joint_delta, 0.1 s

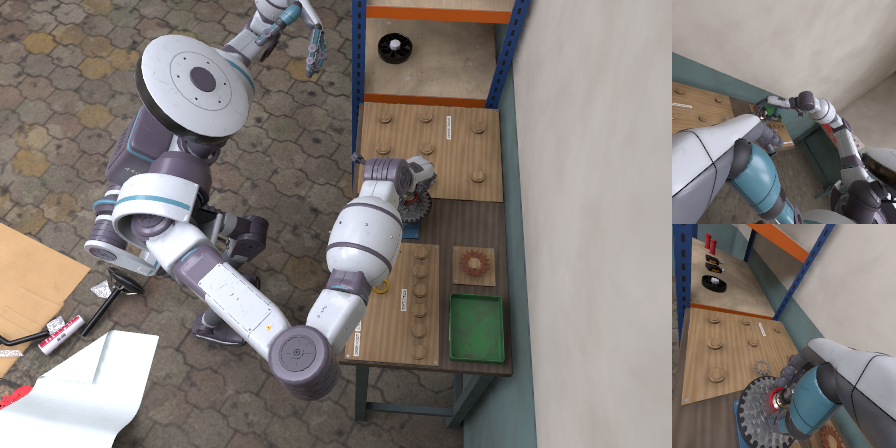R joints 140 41 -93 122 80 -58 38, 640 31 950, 0 0 -100, 65 76 0, 37, tips 22 27 154, 34 86 155, 9 85 155. L joints 35 55 59 141 141 -87 73, 296 269 1151, -40 -86 -32, -92 35 20, 119, tips 21 14 152, 30 -130 154, 6 -130 154. Torso joints 274. Base. Camera 604 -826 2341, -9 47 -88, 99 14 -2

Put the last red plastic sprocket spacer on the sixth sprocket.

R500500500500500500500485t500505499i500498500m500497499 Lt500500500i500500500m500500500 B500500500
